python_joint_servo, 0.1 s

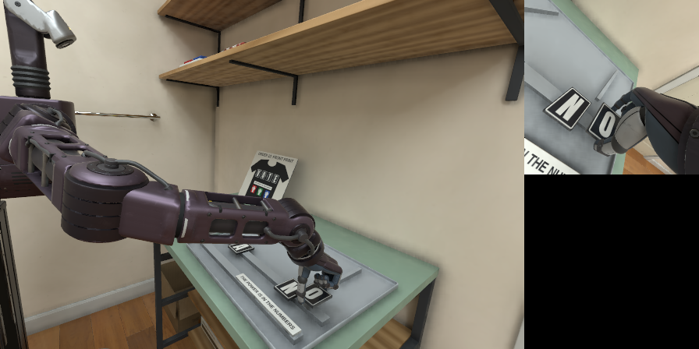R joints 57 71 -64 64 93 -45 -17, 525 -498 852, -1 0 -100, 100 6 -1, 36, tips 13 7 104, 13 74 105, 6 37 58, -8 33 52, -17 33 47. Torso joints 627. Camera 180 -808 1186, 53 82 -21, 84 -53 6
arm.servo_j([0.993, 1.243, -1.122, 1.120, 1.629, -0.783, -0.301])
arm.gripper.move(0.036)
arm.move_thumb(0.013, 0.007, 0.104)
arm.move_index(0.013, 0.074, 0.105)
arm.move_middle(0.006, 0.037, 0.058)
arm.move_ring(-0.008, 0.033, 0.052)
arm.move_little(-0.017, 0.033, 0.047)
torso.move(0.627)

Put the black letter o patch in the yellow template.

arm.servo_j([1.047, 1.283, -1.170, 1.350, 1.462, -0.803, -0.022])
arm.gripper.move(0.021)
arm.move_thumb(0.013, 0.018, 0.105)
arm.move_index(0.014, 0.061, 0.105)
arm.move_middle(0.006, 0.037, 0.056)
arm.move_ring(-0.008, 0.033, 0.051)
arm.move_little(-0.017, 0.033, 0.046)
torso.move(0.625)
